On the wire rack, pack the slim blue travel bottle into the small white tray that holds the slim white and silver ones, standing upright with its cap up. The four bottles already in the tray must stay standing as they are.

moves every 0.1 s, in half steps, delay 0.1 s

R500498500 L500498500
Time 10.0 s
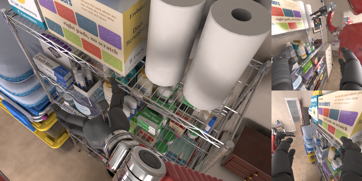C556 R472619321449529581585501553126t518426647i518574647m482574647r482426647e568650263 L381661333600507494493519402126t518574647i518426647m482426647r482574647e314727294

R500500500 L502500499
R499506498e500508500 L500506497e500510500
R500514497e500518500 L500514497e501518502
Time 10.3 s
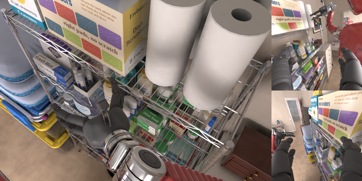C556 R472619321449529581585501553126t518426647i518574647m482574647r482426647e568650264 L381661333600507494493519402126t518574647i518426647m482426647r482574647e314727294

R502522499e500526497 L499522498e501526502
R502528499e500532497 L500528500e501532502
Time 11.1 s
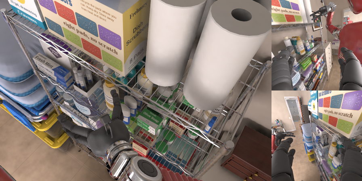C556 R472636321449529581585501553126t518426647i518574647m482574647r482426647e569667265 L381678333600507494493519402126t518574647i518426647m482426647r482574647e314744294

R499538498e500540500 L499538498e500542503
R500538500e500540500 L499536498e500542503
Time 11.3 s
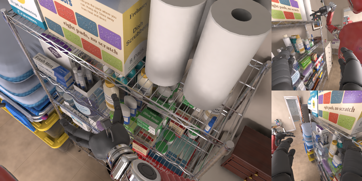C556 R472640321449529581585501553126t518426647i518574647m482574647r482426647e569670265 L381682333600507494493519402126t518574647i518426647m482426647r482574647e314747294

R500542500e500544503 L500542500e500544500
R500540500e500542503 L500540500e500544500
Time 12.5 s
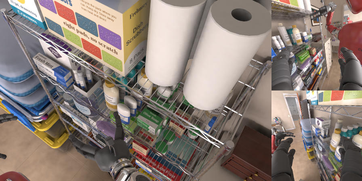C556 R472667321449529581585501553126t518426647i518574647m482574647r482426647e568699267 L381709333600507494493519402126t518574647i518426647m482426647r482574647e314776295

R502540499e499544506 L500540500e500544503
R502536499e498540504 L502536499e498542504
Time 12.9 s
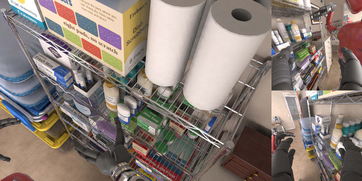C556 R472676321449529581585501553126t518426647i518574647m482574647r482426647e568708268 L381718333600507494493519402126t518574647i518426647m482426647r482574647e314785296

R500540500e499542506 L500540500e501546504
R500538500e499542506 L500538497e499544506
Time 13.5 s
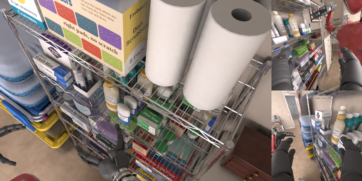C556 R472689322449529581585501553126t518426647i518574647m482574647r482426647e568722270 L381732333600507494493519402126t518574647i518426647m482426647r482574647e313800297

R500538497e499542506 L500536500e498544507
R500534497e498540504 L500534497e497542510
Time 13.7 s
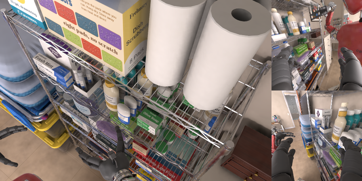C556 R472693321449529581585501553126t518426647i518574647m482574647r482426647e568726270 L381736333600507494493519402126t518574647i518426647m482426647r482574647e313804298

R500528497e496534498 L500528497e495538514
R500518497e497526500 L500518497e497526510
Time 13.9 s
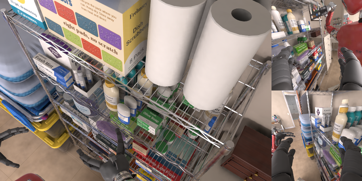C556 R472697321449529581585501553126t518426647i518574647m482574647r482426647e567730270 L381739333600507494493519402126t518574647i518426647m482426647r482574647e313808299

R500508497e498514501 L500508497e501514504
R500502497
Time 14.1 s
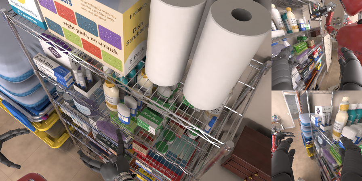C556 R472699321449529581585501553126t518426647i518574647m482574647r482426647e567732270 L381741333600507494493519402126t518574647i518426647m482426647r482574647e313809300

hold
hold
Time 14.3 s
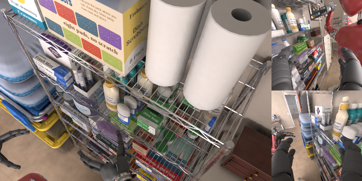C556 R472699321449529581585501553126t518426647i518574647m482574647r482426647e567732270 L381741333600507494493520402126t518574647i518426647m482426647r482574647e313810300

hold
hold
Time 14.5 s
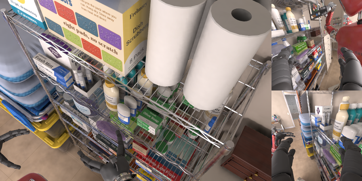C556 R472699321449529581585501553126t518426647i518574647m482574647r482426647e567732270 L381741333600507494493519402126t518574647i518426647m482426647r482574647e313810300

R513496500500512500500t500502500i500498500m500498500r500502500
R524492502500526500500t500506500i500494500m500494500r500506500
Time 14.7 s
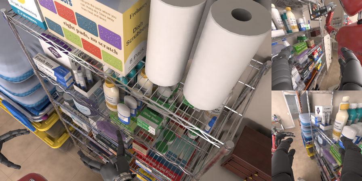C556 R472699321449529581585501553126t518426647i518574647m482574647r482426647e567732270 L381741333600507494493519402126t518574647i518426647m482426647r482574647e313810300

R531490501500534500500t500509500i500491500m500491500r500509500
R532490503500536500500t500510500i500490500m500490500r500510500
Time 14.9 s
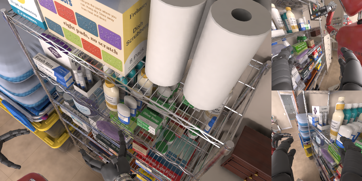C556 R476698322459529586590501543122t518431647i518569647m482569647r482431647e566728264 L381741333600507494493519402126t518574647i518426647m482426647r482574647e313810300

R534490504498536501500t500509500i500490500m500490500r500510500
R538490506501538502500t500507500i500490500m500490500r500510500
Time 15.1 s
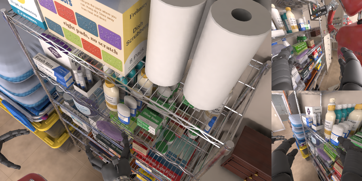C556 R480698322470529591595501531109t518437647i518562647m482562647r482438647e564725259 L381741333600507494493519402126t518574647i518426647m482426647r482574647e313810300

R539490505501536502500t500506500i500490500m500490500r500510500
R541492504500536500500t500505500i500489500m500489500r500511500
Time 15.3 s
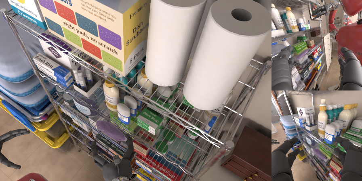C556 R484697323482529594598502518098t518442647i518556647m482556647r482444647e562723254 L381741333600507494493519402126t518574647i518426647m482426647r482574647e313810300

R543492507500538500500t500506500i500489500m500489500r500511500
R546492507503538500500t500507500i500489500m500489500r500511500
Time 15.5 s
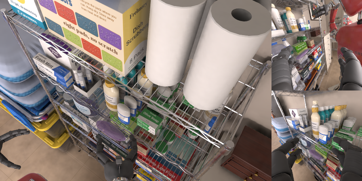C556 R489696324494529595600502505088t518446647i518550647m482550647r482450647e560720249 L381741333600507494493519402126t518574647i518426647m482426647r482574647e313810300

R549492508503536500500t500508500i500489500m500489500r500511500
R555494509503536500500t500508500i500489500m500489500r500511500
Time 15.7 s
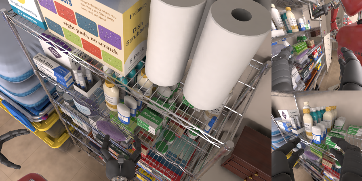C556 R494695325507528596600502492077t518450647i518543647m482543647r482457647e558718246 L381741333600507494493519402126t518574647i518426647m482426647r482574647e313810300

R557492509503536498500t500509500i500489500m500489500r500511500
R559494510503536498500t500509500i500495500m500495500r500505500
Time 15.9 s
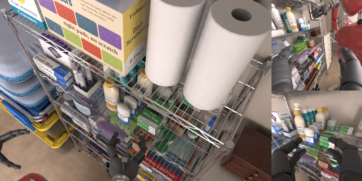C556 R500695326519527594598503479065t518455647i518536647m482536647r482464647e556716244 L381741333600507494493519402126t518574647i518426647m482426647r482574647e313810300

R567494512504538499500t500509500i500495500m500495500r500505500
R575496513506538498500t500509500i500496500m500496500r500504500
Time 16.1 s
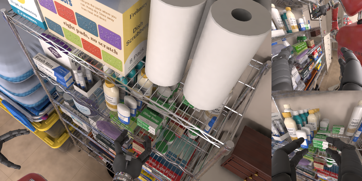C556 R507694327531526591594502467055t518461647i518533647m482533647r482467647e555715242 L381741333600507494493519402126t518574647i518426647m482426647r482574647e313810300

R585496515506536495500t500505500
R595500518506534495500t500505499
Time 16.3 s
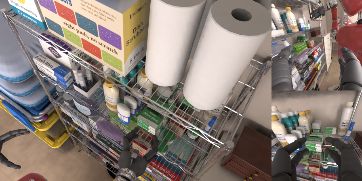C556 R515694328544524587589502455047t518467647i518530647m482530647r482470647e555715242 L381741333600507494493519402126t518574647i518426647m482426647r482574647e313810300

R603502519508532494500t500504499i500494498m500494498r500506498
R610506519508530491500t500503500i500500499m500500499r500500499e520542510
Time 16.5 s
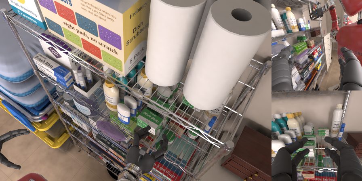C556 R526694330554521581583502444044t518469647i518529647m482529647r482471647e557719243 L381741333600507494493519402126t518574647i518426647m482426647r482574647e313810300

R607510518508528491500i500501500m500501500r500499500e523550507
R609512517508526491500e522554506
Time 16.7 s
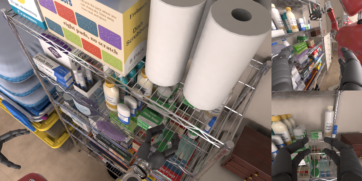C556 R538695332563517576577501436040t518471647i518527646m482527646r482473646e559724244 L381741333600507494493519402126t518574647i518426647m482426647r482574647e313810300

R603514516505524491500
R597514511504524492500
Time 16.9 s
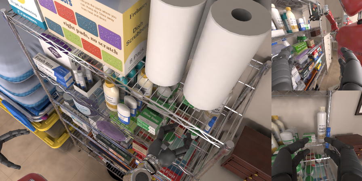C556 R549696334570513571571501430041t518471647i518529647m482529647r482471647e561729244 L381741333600507494493519402126t518574647i518426647m482426647r482574647e313810300

R577512509504520495500
R555508506505514496500
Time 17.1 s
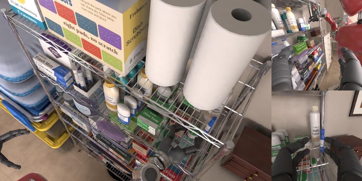C556 R559698335576511565565500424041t518471647i518529647m482529647r482471647e562732243 L381741333600507494493519402126t518574647i518426647m482426647r482574647e313810300

R528504504503508498500
hold
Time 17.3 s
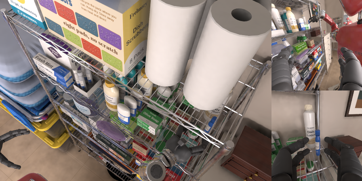C556 R564699335578509561562500421041t518471647i518529647m482529647r482471647e562733242 L381741333600507494493519402126t518574647i518426647m482426647r482574647e313810300

hold
hold
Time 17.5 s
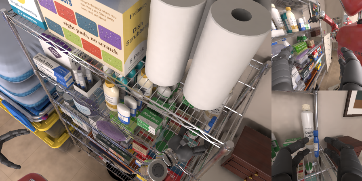C556 R564699335579509561561500421041t518471647i518529647m482529647r482471647e562732242 L381741333600507494493519402126t518574647i518426647m482426647r482574647e313810300

hold
hold
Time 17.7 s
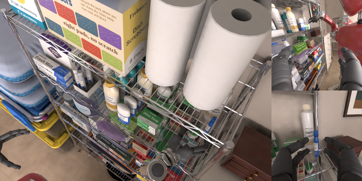C556 R564699335579509561561500421041t518471647i518529647m482529647r482471647e562732242 L381741333600507494493519402126t518574647i518426647m482426647r482574647e313810300

R500496497
hold
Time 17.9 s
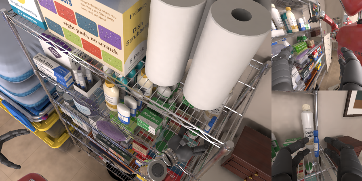C556 R564699335579509561561500421041t518471647i518529647m482529647r482471647e562732242 L381741333600507494493519402126t518574647i518426647m482426647r482574647e313810300

R500496497
hold
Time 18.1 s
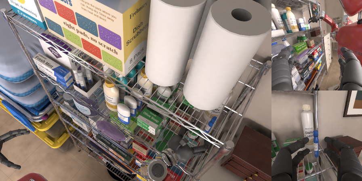C556 R564699335579509561561500421041t518471647i518529647m482529647r482471647e561732242 L381741333600507494493519402126t518574647i518426647m482426647r482574647e313810300

hold
R511498511t500502500i500498500m500498500r500502500
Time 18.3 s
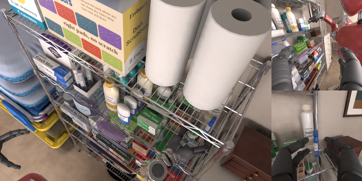C556 R564699335579509561561500421041t518471647i518529647m482529647r482471647e561732242 L381741333600507494493519402126t518574647i518426647m482426647r482574647e313810300

R525500523
R534502532t500505499i500493499m500493499r500507499
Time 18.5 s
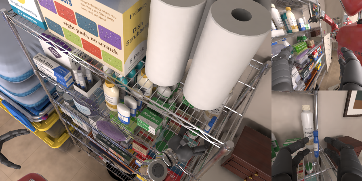C556 R565699336579509561561500421041t518472647i518528647m482528647r482472647e562732242 L381741333600507494493519402126t518574647i518426647m482426647r482574647e313810300

R537502532499500498500t500502500i500499500m500499500r500501500
R534500527t500502500i500498500m500498500r500502500
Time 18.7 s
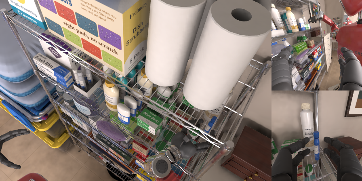C556 R569699340579509561561500421034t518475646i518525646m482525646r482475646e562733244 L381741333600507494493519402126t518574647i518426647m482426647r482574647e313810300

R529498521t500499500i500501500m500501500r500499500
R523498517
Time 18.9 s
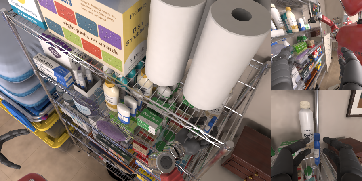C556 R573699343579509561561499421033t518475647i518525646m482525646r482475646e563733245 L381741333600507494493519402126t518574647i518426647m482426647r482574647e313810300

R522498516
R513498510
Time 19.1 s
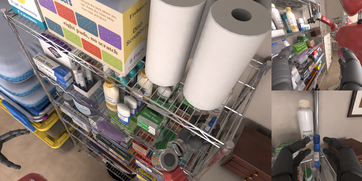C556 R575699345579509561561499421035t518475646i518525646m482525646r482475646e563733246 L381741333600507494493519402126t518574647i518426647m482426647r482574647e313810300

hold
hold
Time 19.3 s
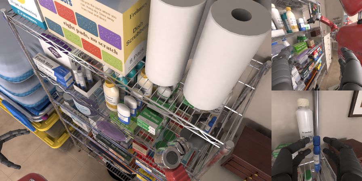C556 R576699346579509561561499421035t518474646i518525646m482525646r482475646e563733246 L381741333600507494493519402126t518574647i518426647m482426647r482574647e313810300

Rt500501500i500499500m500499500r500501500
Rt500504500i500496500m500496500r500504500
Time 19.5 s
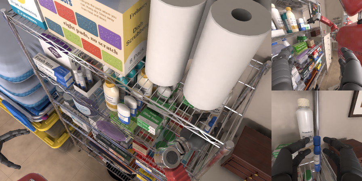C556 R576699346579509561561499421035t518474646i518525646m482525646r482475646e563733246 L381741333600507494493519402126t518574647i518426647m482426647r482574647e313810300

hold
Rt500504500i500496500m500496500r500504500
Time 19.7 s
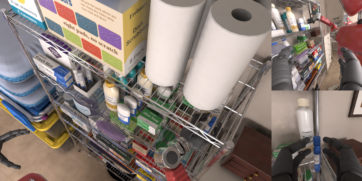C556 R576699346579509561561499421030t518477646i518523646m482523646r482477646e563733246 L381741333600507494493519402126t518574647i518426647m482426647r482574647e313810300

Rt500504500i500496500m500496500r500504500
Rt500504500i500496500m500496500r500504500
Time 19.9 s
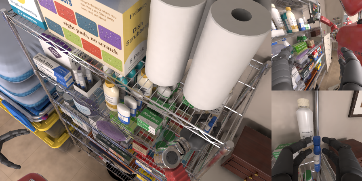C556 R576699346579509561561499421026t518479646i518521646m482521646r482479646e563733246 L381741333600507494493519402126t518574647i518426647m482426647r482574647e313810300

Rt500504500i500496500m500496500r500504500
Rt500504500i500496500m500496500r500504500
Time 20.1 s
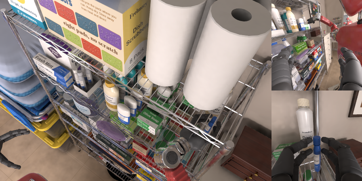C556 R576699346579509561561499421021t518482646i518519646m482519646r482481646e563733246 L381741333600507494493519402126t518574647i518426647m482426647r482574647e313810300

Rt500504500i500496500m500499500r500501500
Rt500501500i500499500
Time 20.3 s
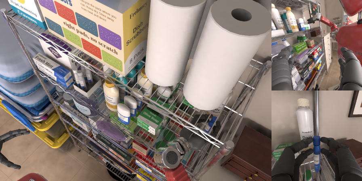C556 R576699346579509561561499421018t518484647i518517647m482518647r482482647e563733246 L381741333600507494493519402126t518574647i518426647m482426647r482574647e313810300

Rt500503499i500494498m500494498r500506498
Rt500505498i500492497m500490497r500509497
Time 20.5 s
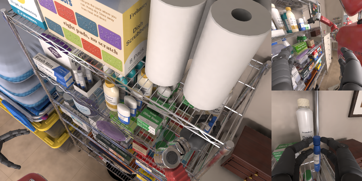C556 R576699346579509561561499421017t518484647i518517647m482518647r482482647e563733246 L381741333600507494493519402126t518574647i518426647m482426647r482574647e313810300

Rm500491497
hold
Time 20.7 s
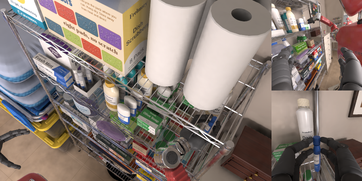C556 R576699346579509561561499421016t518484646i518516646m482517646r482483646e563733246 L381741333600507494493519402126t518574647i518426647m482426647r482574647e313810300

hold
R483484498502498499500
R460468498503498498500
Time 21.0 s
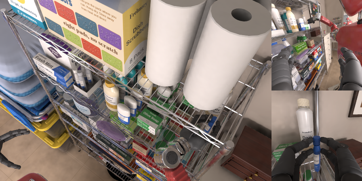C556 R576699346579509561561499421016t518484646i518516646m482517646r482483646e563733246 L381741333600507494493519402126t518574647i518426647m482426647r482574647e313810300

R432456504504496495500
R414454513504494492500
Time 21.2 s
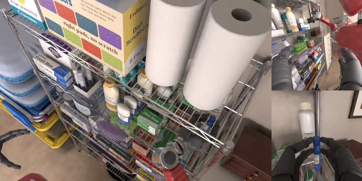C556 R571695346578507562562500421016t518484646i518516646m482517646r482483646e564730250 L381741333600507494493519402126t518574647i518426647m482426647r482574647e313810300

R402452517505492491500
R398452518507492487500
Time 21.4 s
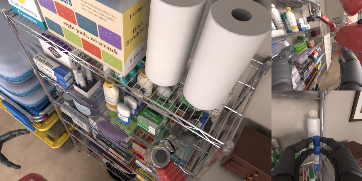C556 R561691347577504564564499423016t518484646i518516646m482517646r482483646e563724256 L381741333600507494493519402126t518574647i518426647m482426647r482574647e313810300

R397452516509490485500
R396454512510488490500
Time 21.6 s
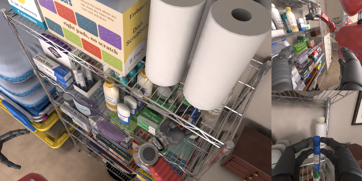C556 R550686350575498566566498425016t518484646i518516646m482517646r482483646e561716260 L381741333600507494493519402126t518574647i518426647m482426647r482574647e313810300

R394460503508486497500
R390466494505484504500
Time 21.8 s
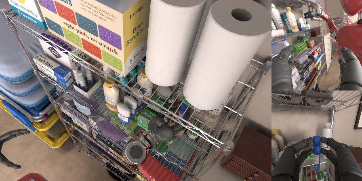C556 R540682351572494569569498428016t518484646i518516646m482517646r482483646e556707261 L381741333600507494493519402126t518574647i518426647m482426647r482574647e313810300

R389472484500480510500
R392478475497476515500
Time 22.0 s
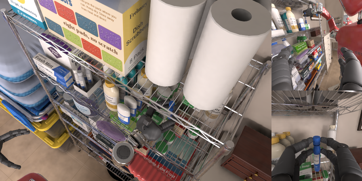C556 R528679350569495573573500431016t518484646i518516646m482517646r482483646e551700261 L381741333600507494493519402126t518574647i518426647m482426647r482574647e313810300

R399486467494472515500
R412492464491468512500
